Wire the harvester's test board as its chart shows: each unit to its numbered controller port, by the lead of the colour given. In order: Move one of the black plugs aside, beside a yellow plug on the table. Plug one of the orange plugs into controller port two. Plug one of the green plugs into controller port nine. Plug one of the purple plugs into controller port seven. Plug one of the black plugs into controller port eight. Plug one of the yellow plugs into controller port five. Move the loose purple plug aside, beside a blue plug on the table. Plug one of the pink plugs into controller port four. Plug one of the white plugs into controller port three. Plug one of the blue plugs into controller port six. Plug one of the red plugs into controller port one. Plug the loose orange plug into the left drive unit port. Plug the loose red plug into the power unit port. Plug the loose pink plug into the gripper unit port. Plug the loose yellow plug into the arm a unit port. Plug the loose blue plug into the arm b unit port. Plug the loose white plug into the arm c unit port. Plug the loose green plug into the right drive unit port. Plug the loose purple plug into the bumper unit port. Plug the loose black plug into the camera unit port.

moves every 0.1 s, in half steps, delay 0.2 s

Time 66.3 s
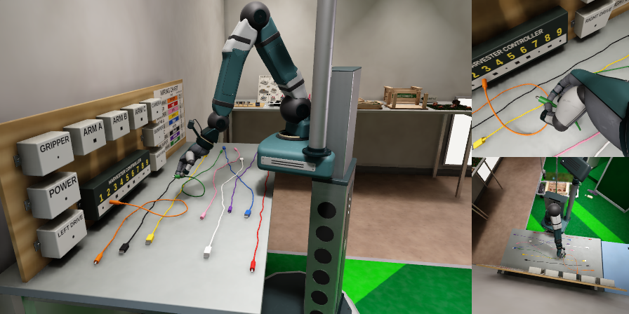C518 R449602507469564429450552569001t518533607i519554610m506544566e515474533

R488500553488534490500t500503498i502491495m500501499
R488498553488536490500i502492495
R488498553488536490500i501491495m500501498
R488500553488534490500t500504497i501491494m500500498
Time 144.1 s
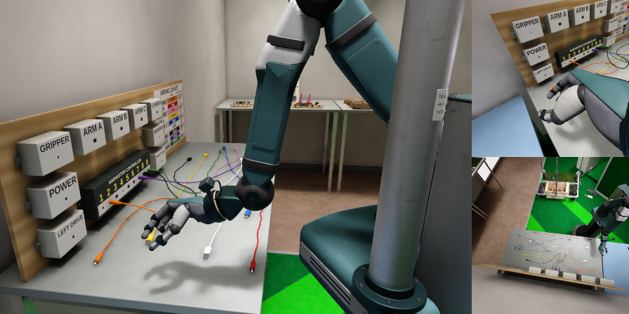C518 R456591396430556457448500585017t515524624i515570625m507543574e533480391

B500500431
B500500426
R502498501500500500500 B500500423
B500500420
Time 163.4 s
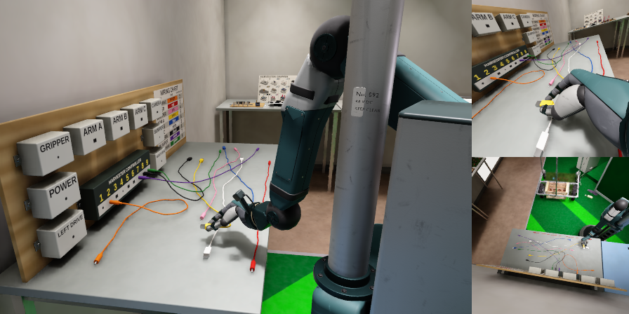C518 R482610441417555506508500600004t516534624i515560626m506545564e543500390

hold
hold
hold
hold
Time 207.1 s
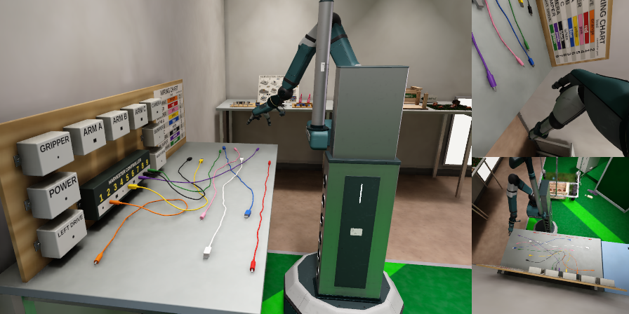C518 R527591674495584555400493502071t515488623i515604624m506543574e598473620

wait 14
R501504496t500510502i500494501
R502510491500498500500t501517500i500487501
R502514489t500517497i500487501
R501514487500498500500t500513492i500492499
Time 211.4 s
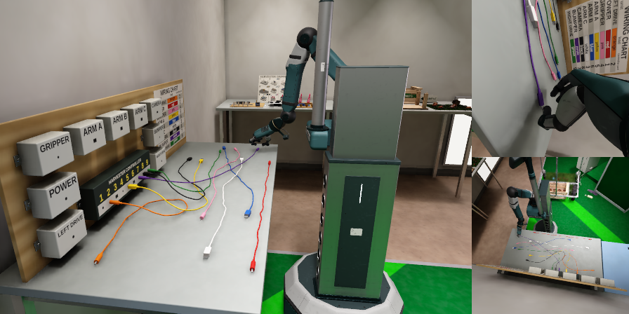C518 R527618658490584554401493492014t517526606i517568607m506543574e576488627

R496524499
hold
R501504498
Rt501505500i500495500
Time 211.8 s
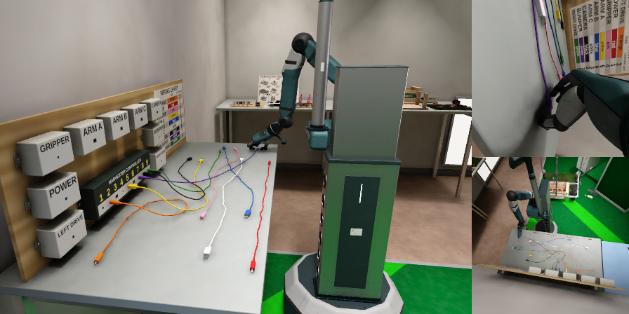C518 R525624658489584554401493491014t517526606i517568607m506543574e572493629

hold
Ri501495500
Ri501495500
Ri501495500
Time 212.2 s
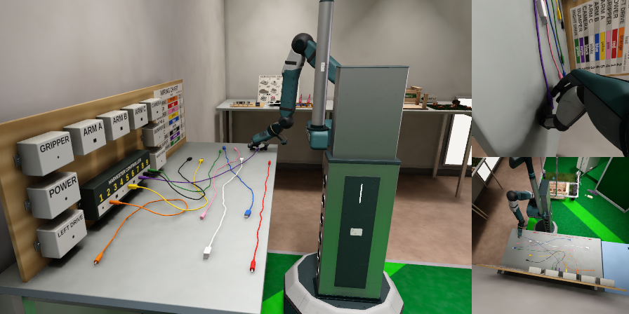C518 R525624658489584554401493491010t516529606i518564608m506543574e572493629

Rt502502500
R500502500t501503500i500495500
Rt501504500i500495500
Ri499500500
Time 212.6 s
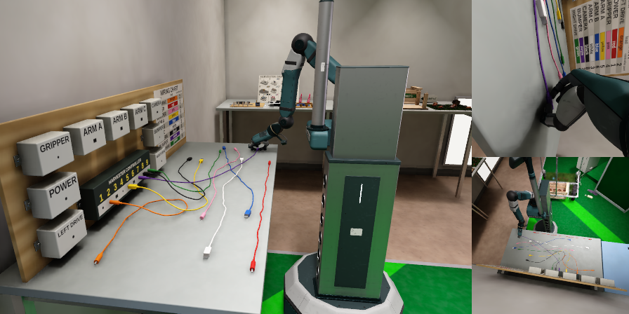C518 R525624658489584554401493491005t516531606i519559608m506543574e572493629

Rt501501499i500499499
Rt502503498i501497498m500500497
Rt502504498i501495497
Rm500500497
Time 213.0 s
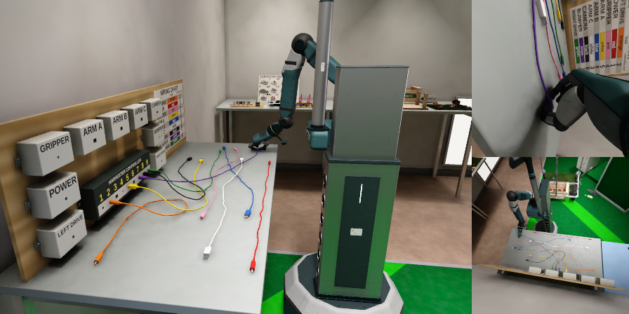C518 R525624658489584554401493491002t516533606i518558608m506543574e572493629

Rt501504498i501495498m500500497
Rm500500497
Rm500500497
Ri501494498m500500497
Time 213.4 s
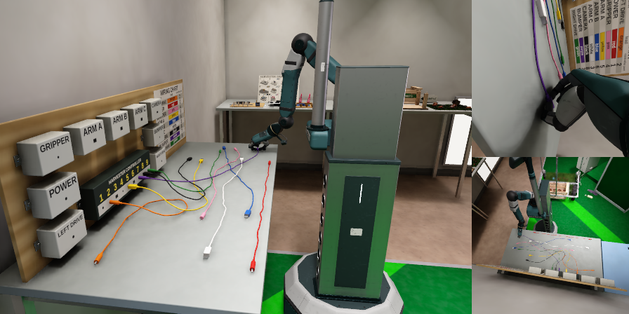C518 R525624658489584554401493491001t517534606i519557607m507544571e572493629

hold
Rm500500497
hold
Rt501504498m500500497
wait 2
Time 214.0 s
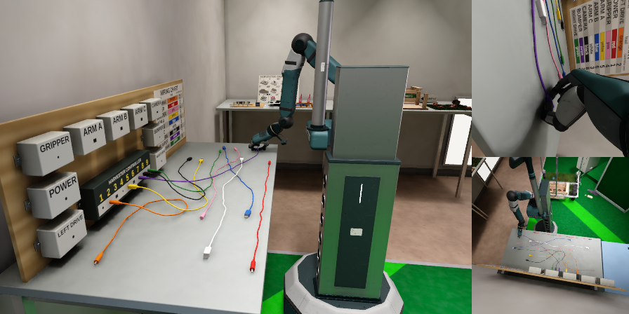C518 R525624658489584554401493491001t517534606i519557608m507544565e572493629

R500492500m500501499
R499478502
R496456502i500496498
R490436502t500502499i500497499
R478414504500498500500t500501499i500498499m500500502
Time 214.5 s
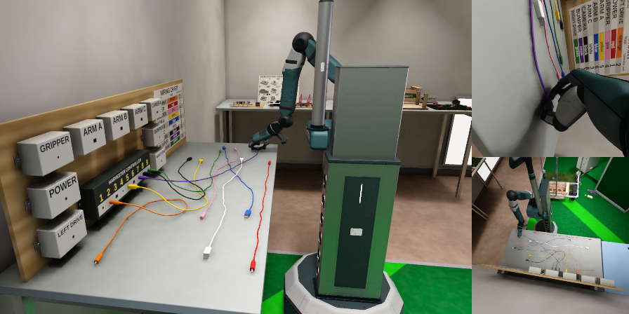C518 R524622658489584553401493491001t517534606i519557608m507544563e574491628

R468402507m500500503
R454402513500498500500
R442412521500498500500m500500502
R429430533
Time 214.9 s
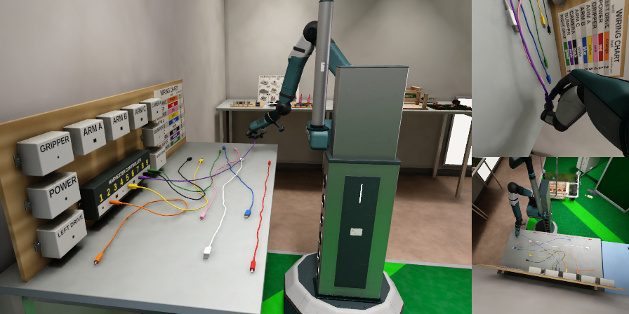C518 R520605659489584553401493490002t517534606i519557608m507544564e585480621

R415446543
R408464548
R403480548t500502498i500497498
R401494547t500503498i500496498m500500499
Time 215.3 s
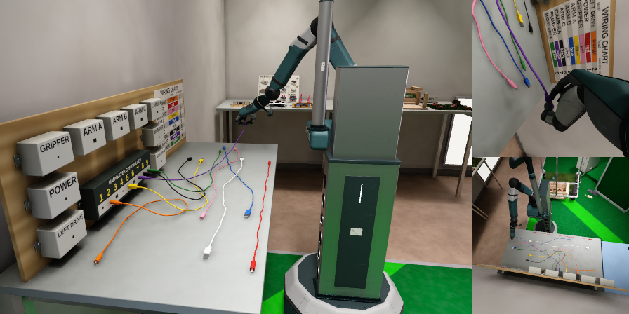C518 R505589666488584553401493489002t517534606i519557608m507544566e589477619

R400506543502498501500m500500498
R400522535t500504498i501495498
R404538531500498503500m500500498
R420562526
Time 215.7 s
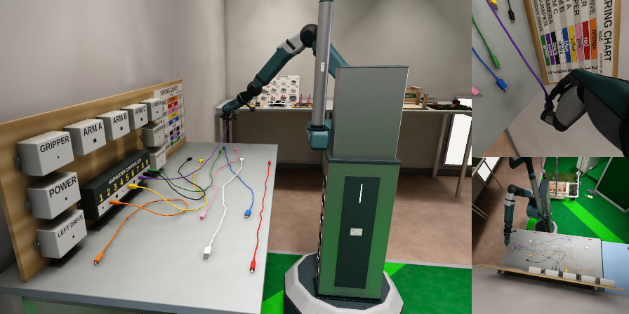C518 R481588678489584553401494488002t517534606i518557608m507545565e575489626

R439584519502498501500i501495497
R464600511
R485606505
R497598500
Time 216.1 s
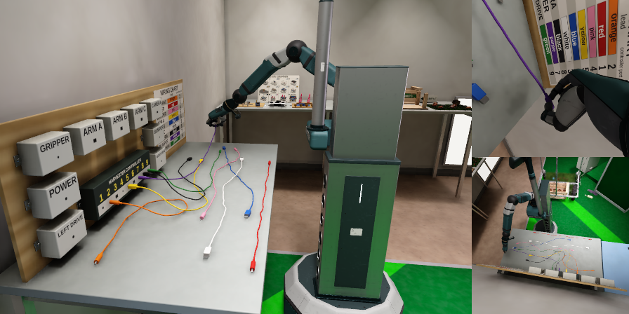C518 R467599683488584553401494488002t517534606i519557608m507545563e565502630

R500580500
R500556497i501496498m500501499
R501536498t500502499i500497499
R501516498t500501499i500498499m500500501
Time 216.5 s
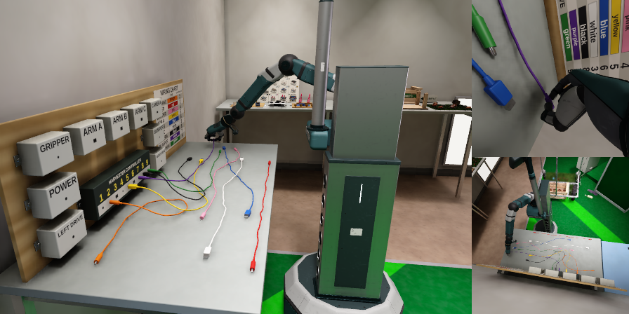C518 R465619684488584553401493487002t517534606i519557608m507544563e558516634

Rm500499503
hold
Rm500499502
hold
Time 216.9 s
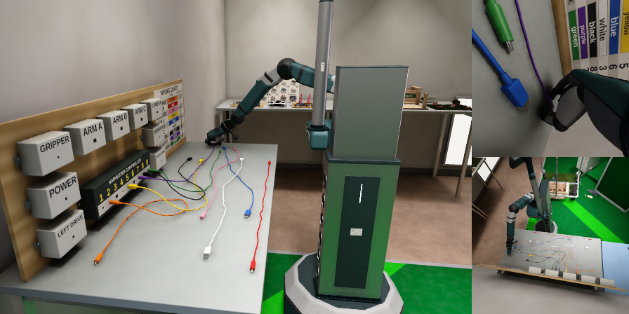C518 R465624684487584553401493487002t517534606i518557608m507545564e557519634

Rm500500501
Ri500499500m500501500
Rt500499500i500501500
Rt500496501i500503500m500500499
Rt500494502i499505500
R500500500t500492501i499509500m500499504
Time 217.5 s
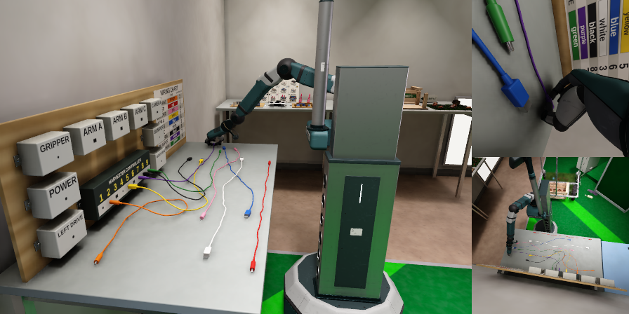C518 R465624684487584553401493487002t517534606i518557608m507544566e557519634

Rt500491501i499507500m500500506
R500494500t501492501m500500506
R500484500t501495500m500500505
R504470498t501501499
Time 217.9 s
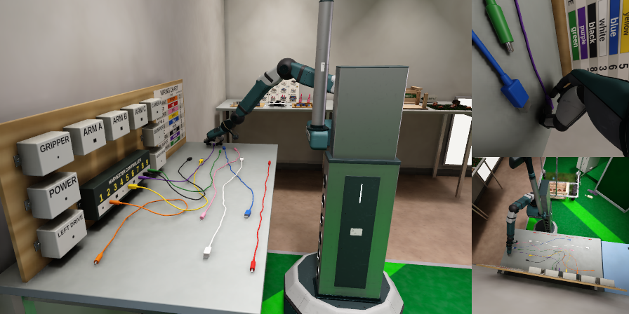C518 R465624684487584553401493487013t516527607i517566608m507544569e557519634

R511462494i500501500
R531462477
R554468459500498500500t500502500i500501500
R570478447m500500501
